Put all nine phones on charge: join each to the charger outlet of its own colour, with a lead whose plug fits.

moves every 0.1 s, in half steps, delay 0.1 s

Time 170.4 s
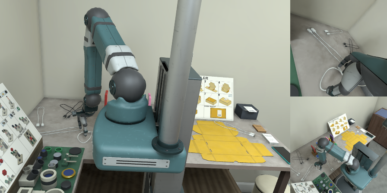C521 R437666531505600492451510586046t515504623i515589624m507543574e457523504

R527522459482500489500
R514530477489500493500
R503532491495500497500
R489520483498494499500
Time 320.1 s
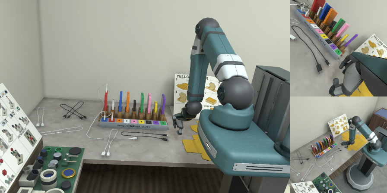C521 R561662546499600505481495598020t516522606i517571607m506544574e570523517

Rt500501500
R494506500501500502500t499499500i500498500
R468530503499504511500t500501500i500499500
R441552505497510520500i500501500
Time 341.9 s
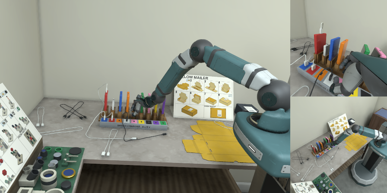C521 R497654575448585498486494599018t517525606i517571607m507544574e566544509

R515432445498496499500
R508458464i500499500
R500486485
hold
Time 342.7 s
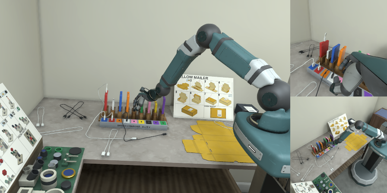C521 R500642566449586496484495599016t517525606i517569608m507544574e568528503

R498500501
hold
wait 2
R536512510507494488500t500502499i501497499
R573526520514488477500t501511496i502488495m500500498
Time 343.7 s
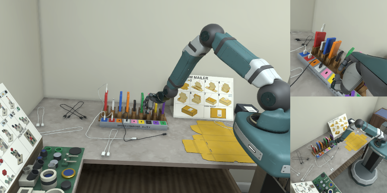C521 R517649570466594500472490596004t518533604i518561605m507543573e574528508

R585534512510484472500
R584534509509482472500
R579536506508482471500
R570540502507480473500
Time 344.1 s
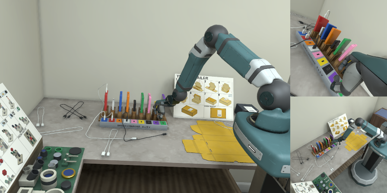C521 R537656573487599505458490590011t518529606i517565608m507544575e579529512

R544546502506482479500
R517548501504484484500
R504530501502490491500
hold
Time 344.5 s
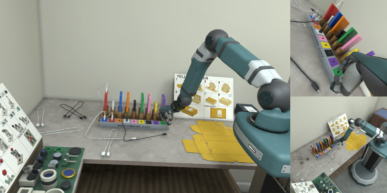C521 R547666573503600509445494583011t518528606i517566608m507544575e581534516

hold
hold
R500518471502496499500
R498534444501492498500
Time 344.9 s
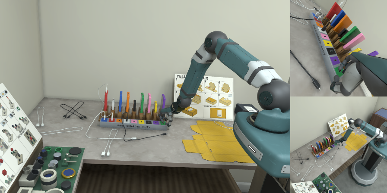C521 R547667573504600509443495582011t518528606i517566608m507544575e581535517

R498536444501492498500
R498530459501494498500
R500526477499496498500
R499524490
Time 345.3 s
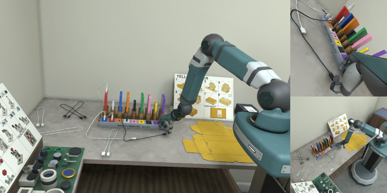C521 R547674563504599510439495579011t518528606i517566608m507544575e578539516

R499520496
R499514498
hold
hold
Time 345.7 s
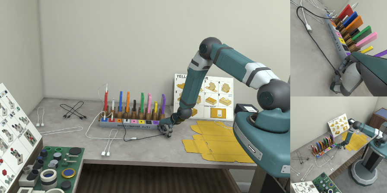C521 R547679561505599510438495578011t518528606i517566608m507544575e577542517

Rt500505500i501495500
hold
hold
Ri500495500
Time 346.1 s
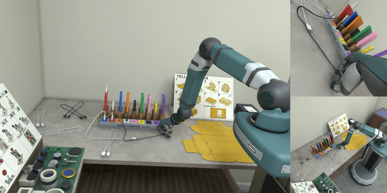C521 R547679561505599510438495578007t518531606i518562608m507544575e577542517

Ri500495500
Rt499501500i500495500
Rt500502500i501495500
Rt500503500i501495500
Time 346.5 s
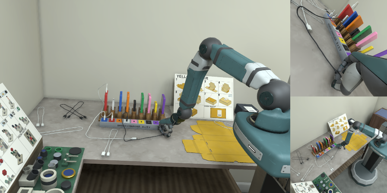C521 R547679561505599510438495578002t518534606i518557608m507544575e577542517

Rt500502499i500498498
Rt501508496i501492495m500500497
Rt502514492i503487491
Rt502515491i503486491m500500497
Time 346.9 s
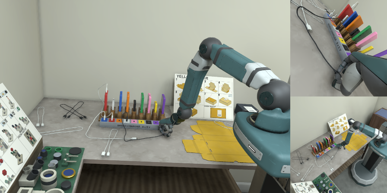C521 R547679561505599510438495578000t518535606i519555607m507544574e577542517

Rt502517490i503484490m500500497
Rm500500497
Ri503484490m500500497
Rm500500497
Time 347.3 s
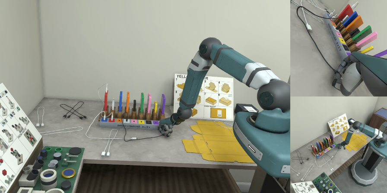C521 R547679561505599510438495578000t517535606i519555608m507544570e577542517

hold
R500502500502498499500t502516491i502486490m500500497
R500502500507488494500t502513493i502488492m500500497
R499504498511478488500t502511494i502489493m500500497
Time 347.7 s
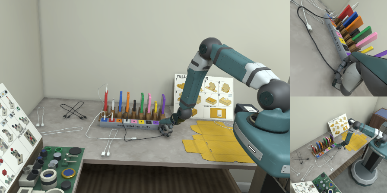C521 R547679561505599511437495577000t517535606i520555608m507544566e577542517

R498504499514474485500t502510494i501491494m500500497
R499504498516472485500t502509495i502491495m500501498
R499504498518472484500i502492496
R499504496518474484500t501508496i501493496
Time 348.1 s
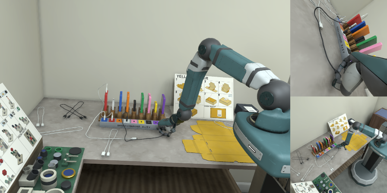C521 R547679562513596525422494563000t518535606i521554608m507545563e576543516

R501504496521474486500t501507497
R501504496523474485500
R501504498523476487500
R501504498525476486500
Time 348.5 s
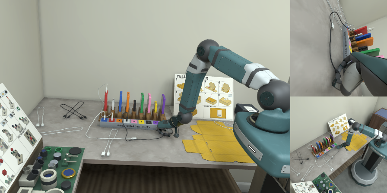C521 R547679562517589542411495546000t518535606i519555608m507545563e574544516

R501504498526476488500
R501504498528478490500t501507497i501494497
R501504498528480490500
R501504498528482490500
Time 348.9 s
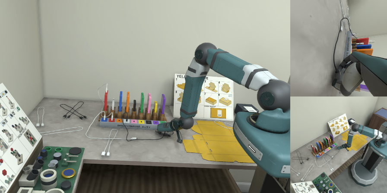C521 R547678562515577562404495529000t518535606i520555608m507545563e573548516

R503506497531482491500
R503506497531484493500
R501504498520492496500
R502504499
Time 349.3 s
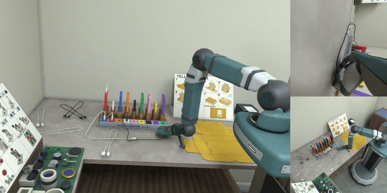C521 R547678562511561578401496517000t518535606i520555608m507545563e571554516

hold
R502504499499500498500
hold
hold
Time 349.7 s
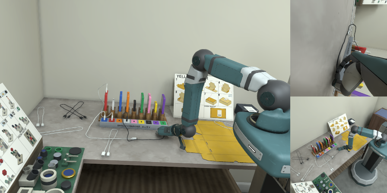C521 R547677562511560579401497516000t518535606i520555608m507545563e571555516

Rt502509496i501491495m500500501
R500504500t502517490i502484489m500500502
R500496500498500501500t504525483i505477482
R500486500496502501500t504526482i505476481m499500500
R501462502488506503500t504526481i505476480m500500499
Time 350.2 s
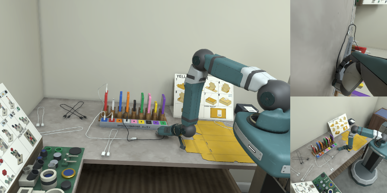C521 R547677562511561579401497516000t518536606i520555608m507545564e571555516

R501444502481510506500t504527480
R501446502478514511500m500500499
R499456502477518515500
R492458500477520519500
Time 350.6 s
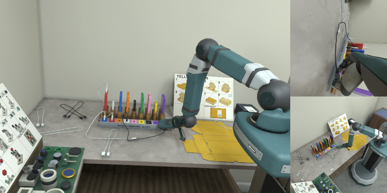C521 R547668562513570570403494524000t518536607i519555609m507545563e573542514

R484454496477520519500
R476450490475518520500
R469448486475516520500
R464446485477516519500
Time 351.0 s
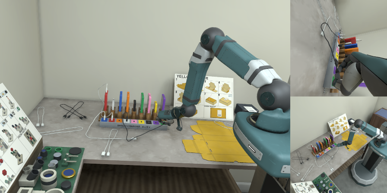C521 R544658561510584554409486539000t518536607i519555609m506545563e575530510

R464448484475516520500
R463446482474518518500
R463446482474518518500
R465446481476518518500
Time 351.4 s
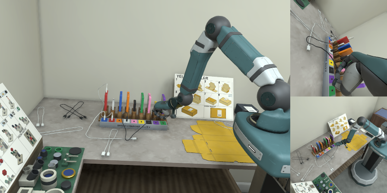C521 R536647556503593536418482554000t518536607i519555609m506545563e577518503

R465448479476518518500
R465448479473520516500
R465446479473520516500
R464446477475520516500
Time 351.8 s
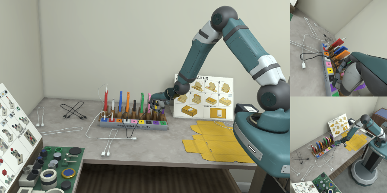C521 R528636552494598518429483569000t518536607i519555609m506545563e579509495

R466448477475520514500
R468448476475522514500
R470450476477520513500
R481468485485512506500
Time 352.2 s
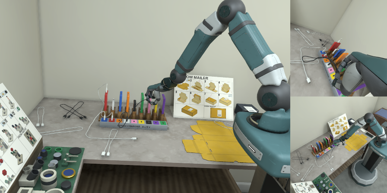C521 R520624546485599501443490582000t518536607i519555609m506545563e581502488

R492490494494504502500
hold
hold
hold
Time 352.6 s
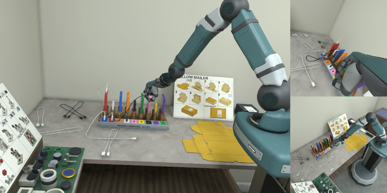C521 R517620544482598495448494585000t518536607i519555609m506545563e582500486

hold
hold
B501500500
B508500500
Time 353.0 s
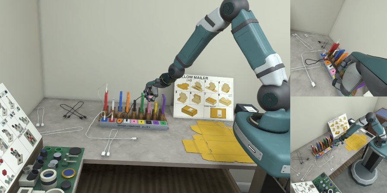C521 R517620544482598495448494585000t518536607i519555609m506545563e582500486

B520500500
B535500500
B547500500
B555500499
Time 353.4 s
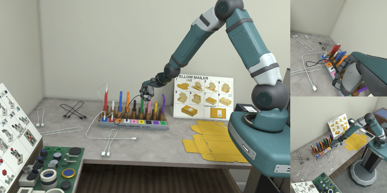C521 R510620543481598495448494585000t518536607i519555609m506545563e574500485

R498500501 B558500499
B558500499
B555500500
B547500500
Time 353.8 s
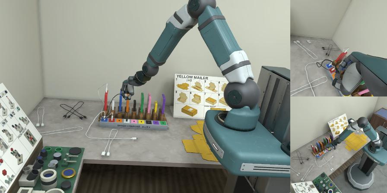C521 R484620542482598495448494585000t518536607i519555609m506545563e549500484

B536500500
B522500500
B509500500
hold
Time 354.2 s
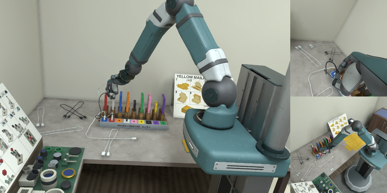C521 R467620542482598495448494585000t518536607i519555609m506545563e532500483

hold
hold
hold
hold
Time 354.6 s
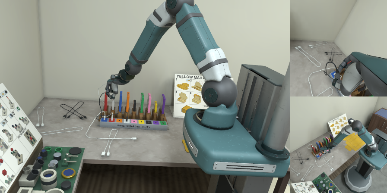C521 R468620542482598495448494585000t518536607i519555609m506545563e532500483

hold
hold
R500512542501502498500
R500524584503504495500
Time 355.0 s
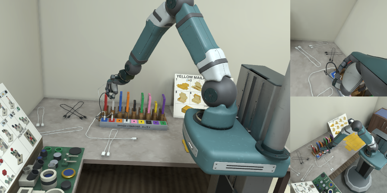C521 R468620542482598495448494585000t518536607i519555609m506545563e532500483

R502528599504504493500
R507526600504504493500
R512524599505506494500
R514522598504508499500
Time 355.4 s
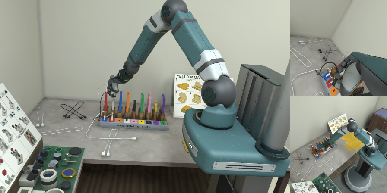C521 R468625561486599498450495587000t518536607i519555609m506545563e530509494

R513518592500516506500
R512510582496524514500
R512504569495528518500
R509500560495528520500
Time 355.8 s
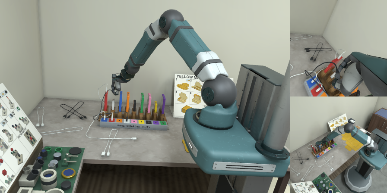C521 R470629581483599499461494592000t518536607i519555609m506545563e530519503

R508500556495528520500
R508500556495528520500
R509500552495526520500
R509500545497522518500
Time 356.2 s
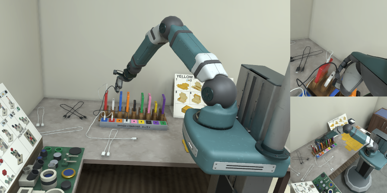C521 R471629594468595500483494598000t518536607i519555609m506545563e531525509

R506500527499514511500
hold
R502498501500500500500
R502498499
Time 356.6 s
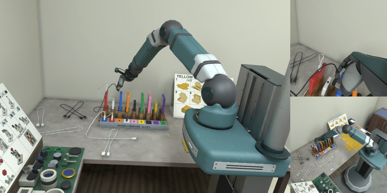C521 R472629600460592502494495600000t518536607i519555609m506545563e532528511

hold
hold
hold
hold
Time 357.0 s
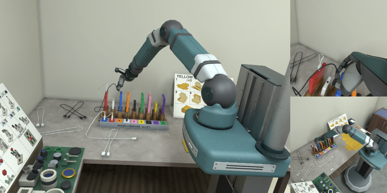C521 R472629600461592502494495600000t518536607i519555609m506545563e532528511

hold
hold
hold
hold
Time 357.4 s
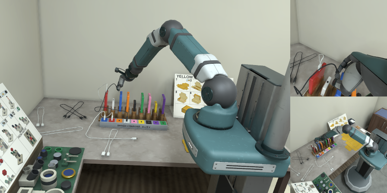C521 R472629600461592502494495600000t518536607i519555609m506545563e532528511

hold
R484522501499500502500
R468542499500502506500
R466546499500502506500
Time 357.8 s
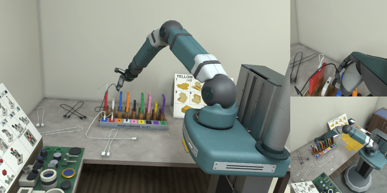C521 R471631600460592502494495600000t518536607i519555609m506545563e531530511

R475534499499500504500
R483524499501500504500
R487518498
R491516498
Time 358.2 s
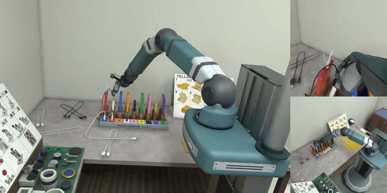C521 R465639600457590502495495600000t518536607i519555609m506545563e528537513

R496514501
R500512500
R502512499
R500508500
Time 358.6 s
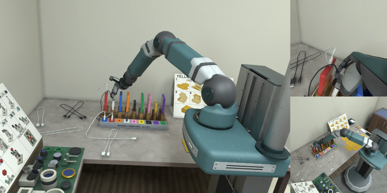C521 R464642600456590502494495600000t518536607i519555609m506545563e527540514

hold
hold
hold
R500506500
R500508500
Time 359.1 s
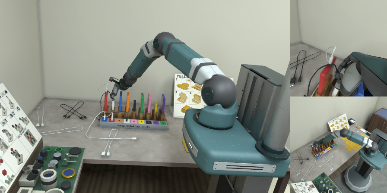C521 R464643600456590502494495600000t518536607i519555609m506545563e527541514

hold
hold
R502506499498496494500
R504506499499492490500
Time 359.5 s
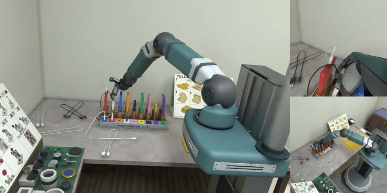C521 R464643600456590502494495600000t518536607i519555609m506545563e527541514

R504506501
R506506500501498498500
R508506500
R506502500
